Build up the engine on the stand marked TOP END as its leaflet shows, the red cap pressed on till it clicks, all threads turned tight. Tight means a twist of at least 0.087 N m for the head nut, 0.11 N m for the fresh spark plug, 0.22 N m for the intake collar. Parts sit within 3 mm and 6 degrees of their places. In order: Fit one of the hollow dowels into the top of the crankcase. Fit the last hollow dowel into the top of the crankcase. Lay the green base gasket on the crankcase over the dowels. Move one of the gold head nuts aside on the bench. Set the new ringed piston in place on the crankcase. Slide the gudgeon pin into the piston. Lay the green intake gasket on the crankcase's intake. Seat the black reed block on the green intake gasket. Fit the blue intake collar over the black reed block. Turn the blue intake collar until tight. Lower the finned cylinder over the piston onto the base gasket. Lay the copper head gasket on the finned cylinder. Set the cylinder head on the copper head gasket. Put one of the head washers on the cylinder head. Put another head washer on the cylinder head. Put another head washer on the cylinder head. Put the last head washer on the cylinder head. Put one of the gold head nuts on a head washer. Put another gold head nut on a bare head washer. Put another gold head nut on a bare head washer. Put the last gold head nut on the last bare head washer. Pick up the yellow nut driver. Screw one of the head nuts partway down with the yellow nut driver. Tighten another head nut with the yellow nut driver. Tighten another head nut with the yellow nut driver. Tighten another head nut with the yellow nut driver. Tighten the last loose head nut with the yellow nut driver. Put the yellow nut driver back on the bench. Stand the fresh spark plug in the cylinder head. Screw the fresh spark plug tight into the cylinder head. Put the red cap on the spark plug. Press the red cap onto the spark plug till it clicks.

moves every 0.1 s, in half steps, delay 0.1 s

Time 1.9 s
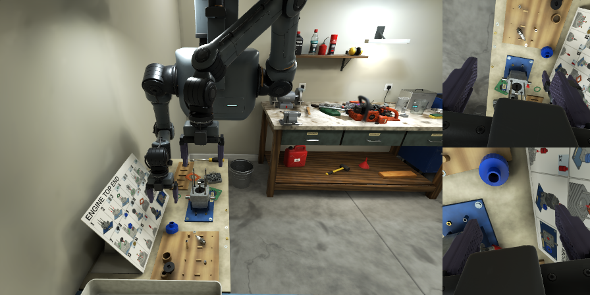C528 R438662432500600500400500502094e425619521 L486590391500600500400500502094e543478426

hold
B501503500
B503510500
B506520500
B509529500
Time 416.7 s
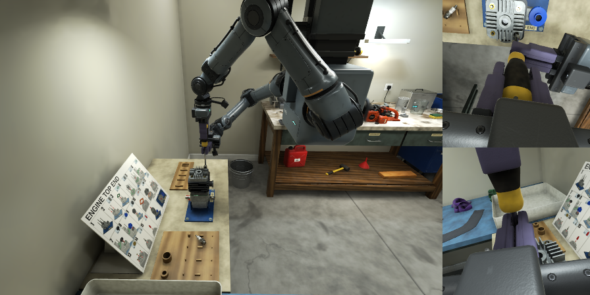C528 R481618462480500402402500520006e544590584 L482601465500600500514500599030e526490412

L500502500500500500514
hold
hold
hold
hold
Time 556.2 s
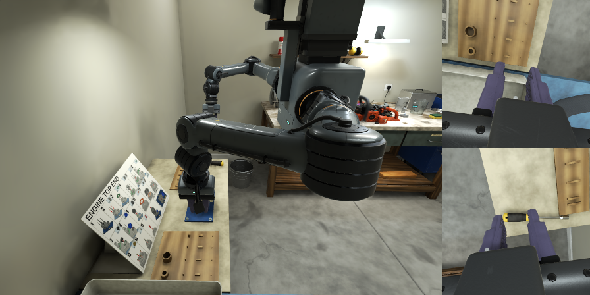C528 R486622538499597474400500502030e547546597 L483622377501597526600500498030e541542316

done
